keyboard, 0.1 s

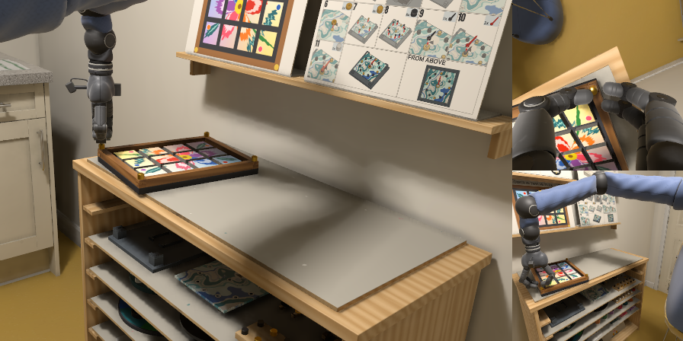R -381 427 1392, -1 100 -1, -22 1 98, 13, tips 0 -19 159, 15 17 160, -15 17 160. Base. Camera 493, 2 33 94, 100 -7 0

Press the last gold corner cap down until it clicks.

> x1
